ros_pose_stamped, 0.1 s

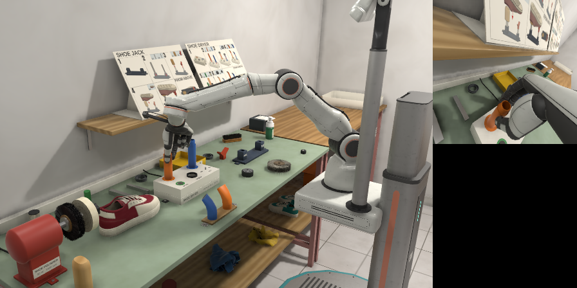R 660 392 171, 17 6 -98, 53 -85 4, 25, tips 23 43 176, 35 92 178, 9 87 178, -14 61 80, -32 60 72. Base. Camera -458 1506 762, 58 -75 -32, -79 -62 0
pose: {position: {x: 0.6596, y: 0.3917, z: 0.1707}, orientation: {x: -0.956, y: -0.278, z: -0.090, w: 0.006}}
gripper: {position: 0.0252}
thumb: {thumb_x: 0.0234, thumb_y: 0.0429, thumb_z: 0.1760}
index: {index_x: 0.0353, index_y: 0.0917, index_z: 0.1784}
middle: {middle_x: 0.0090, middle_y: 0.0870, middle_z: 0.1779}
ring: {ring_x: -0.0144, ring_y: 0.0614, ring_z: 0.0795}
little: {little_x: -0.0317, little_y: 0.0597, little_z: 0.0722}
base: {forward: 0.0000, left: 0.0000, turn_left: 0.000}

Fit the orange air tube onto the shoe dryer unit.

pose: {position: {x: 0.6584, y: 0.3911, z: 0.1687}, orientation: {x: -0.957, y: -0.277, z: -0.088, w: 0.007}}
gripper: {position: 0.0263}
thumb: {thumb_x: 0.0233, thumb_y: 0.0423, thumb_z: 0.1759}
index: {index_x: 0.0352, index_y: 0.0923, index_z: 0.1784}
middle: {middle_x: 0.0089, middle_y: 0.0880, middle_z: 0.1778}
ring: {ring_x: -0.0146, ring_y: 0.0617, ring_z: 0.0793}
little: {little_x: -0.0311, little_y: 0.0597, little_z: 0.0721}
base: {forward: -0.0001, left: 0.0000, turn_left: 0.000}
